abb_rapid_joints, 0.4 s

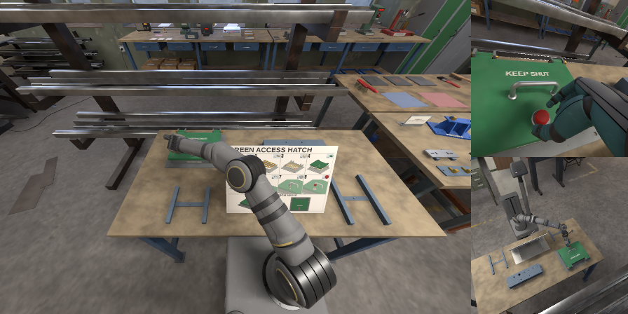R joints -28 60 34 55 -73 61 123, 575 386 93, 22 36 -91, 77 -64 -7, 21, tips 12 17 104, 11 65 106, 5 36 62. Torso joints 587. Base. Head 0 49. Camera 18 160 676, 66 0 -75, 0 -100 0
MoveAbsJ [-28.4,60.5,33.7,54.6,-72.7,60.7,123.3], vmax, fine, tool0;
g_MoveTo 20.9;
Set_thumb [12.3,17.1,104.4];
Set_index [11.4,64.8,105.8];
Set_middle [4.9,36.4,61.9];
Set_torso [587.1];
Set_base [0.0,0.0,0.0];
Set_head [0.0,48.8];

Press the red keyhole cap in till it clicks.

MoveAbsJ [-28.6,62.1,33.3,55.5,-78.4,60.6,126.5], vmax, fine, tool0;
g_MoveTo 20.0;
Set_thumb [12.5,17.0,104.5];
Set_index [12.0,62.4,105.5];
Set_middle [5.3,36.3,61.3];
Set_base [0.0,-0.1,0.0];
Set_head [-0.1,48.7];
